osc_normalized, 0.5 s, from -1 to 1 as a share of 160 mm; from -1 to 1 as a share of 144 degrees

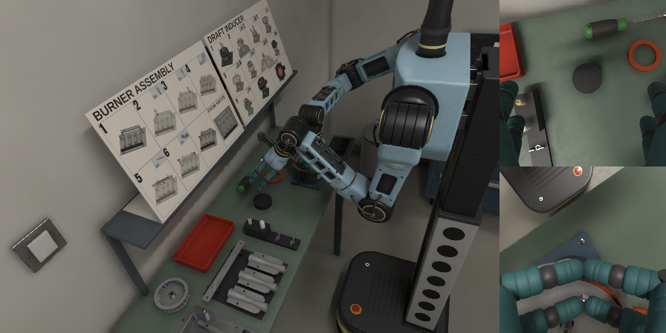R 348 16 86, -6 4 -100, 54 84 0, 0, tips 19 -6 108, 19 7 108, -19 9 109, -19 -8 109. L 447 186 185, 48 -12 -87, -25 -97 0, 112, tips 19 66 131, 19 -66 131, -19 -66 131, -19 66 132. Base. Camera 49 920 876, 42 -66 -62, -89 -44 -13

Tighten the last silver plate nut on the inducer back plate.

[0.124, 0.025, 0.003, 0.001, -0.001, -0.415, 1.00, 0.000, 0.012, -0.013, 0.000, -0.022, -0.016, 0.000, -0.018, -0.015, 0.000, 0.022, -0.015, 0.000, 0.002, 0.000, 0.000, 0.000, 0.000, -1.00, 0.000, 0.000, 0.000, 0.000, 0.000, 0.000, 0.000, 0.000, 0.000, 0.000, 0.000, 0.000, 0.000, 0.000, 0.000]
